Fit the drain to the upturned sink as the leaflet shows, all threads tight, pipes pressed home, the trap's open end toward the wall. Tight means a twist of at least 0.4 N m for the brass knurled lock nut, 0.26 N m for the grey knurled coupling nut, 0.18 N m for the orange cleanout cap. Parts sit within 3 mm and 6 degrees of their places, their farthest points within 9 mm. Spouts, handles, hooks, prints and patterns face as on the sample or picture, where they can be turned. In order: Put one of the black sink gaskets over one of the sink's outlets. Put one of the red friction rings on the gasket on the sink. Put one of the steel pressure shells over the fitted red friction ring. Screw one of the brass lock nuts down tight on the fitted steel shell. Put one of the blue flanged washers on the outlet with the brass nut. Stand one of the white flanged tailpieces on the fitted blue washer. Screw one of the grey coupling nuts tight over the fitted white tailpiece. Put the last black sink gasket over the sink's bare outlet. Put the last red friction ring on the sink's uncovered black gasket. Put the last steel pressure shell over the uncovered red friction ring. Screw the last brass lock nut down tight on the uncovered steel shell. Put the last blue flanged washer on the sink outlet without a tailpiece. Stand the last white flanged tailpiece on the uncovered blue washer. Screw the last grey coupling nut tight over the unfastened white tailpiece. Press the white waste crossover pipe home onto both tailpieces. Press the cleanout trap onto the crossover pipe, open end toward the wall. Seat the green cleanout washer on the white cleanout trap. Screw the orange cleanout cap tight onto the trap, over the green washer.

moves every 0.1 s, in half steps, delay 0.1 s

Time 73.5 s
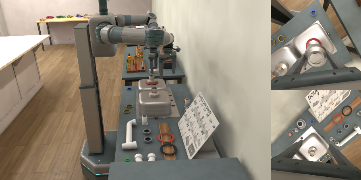C525 R556658655500600500423500436119e527571578 L537687754501600500544500590088e535583832

L482572498e506548483
L494566500500502500500
L497554500
L497534500
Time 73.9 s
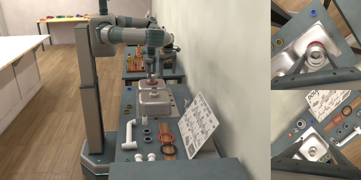C525 R556659655500600500423500436119e527571578 L533698754500600500547500588088e536591829

hold
hold
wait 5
L494502503
L488508505
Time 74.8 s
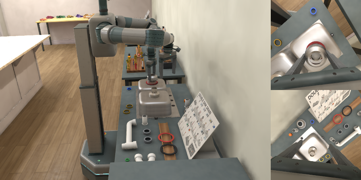C525 R556659655500600500423500436119e527571578 L533702754500600500547500588088e536594828

L488514505
L493516504
L496512501
hold
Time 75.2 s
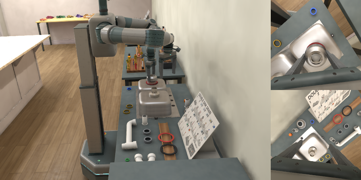C525 R556659655500600500423500436119e527571578 L532704754500600500547500588088e535596829

hold
hold
L497506500
L497514500
L499524501
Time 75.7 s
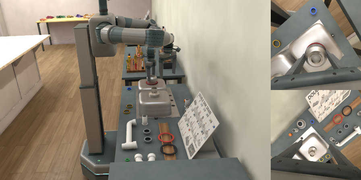C525 R556659655500600500423500436119e527571578 L532705754500600500547500588088e535597829

L499526501
L499524501
L497518500
L497510500
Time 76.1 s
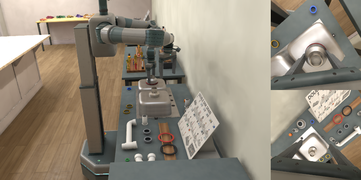C525 R556659655500600500423500436119e527571578 L532709754500600500547500588088e535600828

L497504500500500500513
hold
hold
hold
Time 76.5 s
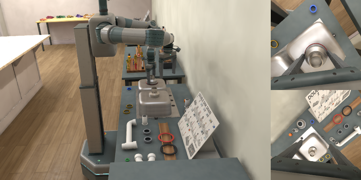C525 R556659655500600500423500436119e527571578 L532711754500600500547500588101e534601828

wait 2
R499482496 L499484501
R499466484 L499464501
R498450453 L499430501e505450509
R498444421 L496404496500498500474e507436510
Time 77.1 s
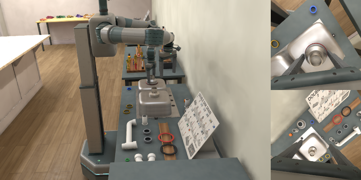C525 R556656654500600500423500436119e526570577 L532707754500600500547500588101e534600828

R498450388 L485394481500492500500e513434499
R500464370 L470402462500484500500e519452482
R500482361 L450432434500476500500e533486450
R500500358 L436462412500470500500e543522417
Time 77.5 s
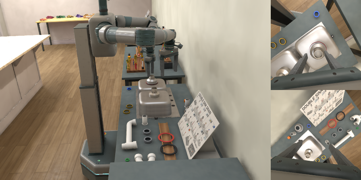C525 R556648636500600500423500436119e513567566 L530691751500600500542500591075e536590829

R501520366 L424492396500468500500e550550392
R499538378 L421512391500468500500
R499546411 L420524389500470500500
R498546448 L421534391500470500500
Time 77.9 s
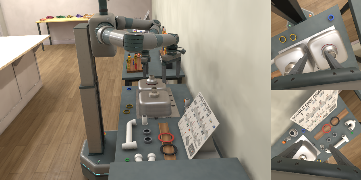C525 R557652614500600500423500436119e498570556 L518690734500600500525499597075e544596813

R498530477 L421540393499470501500
L421546396499470501500e498596371
L421548396497472500500e488594372
L424552396499472499500e478592373
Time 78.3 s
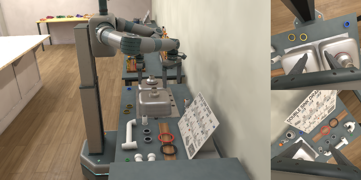C525 R557657609500600500423500436119e494573554 L505697716500600501508499600075e546612791

L424556396499474499500
R497498503 L425558398499474499500
L426564402500474500500
L428568404499472501500e442584401
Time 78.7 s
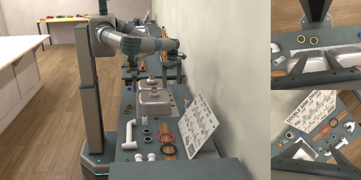C525 R557657609500600500423500436119e494573554 L493706699500600501493499600075e542627770

L432574408497472500500
L434578411497472500500
L441586421499472499500
L449590433499474499500e418578453
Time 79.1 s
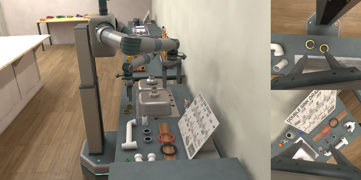C525 R557657609500600500423500436119e494573554 L482719683500600501477499597075e531642754

L465580456499482499500e426572481
L481564479e446554501
L493538495
hold
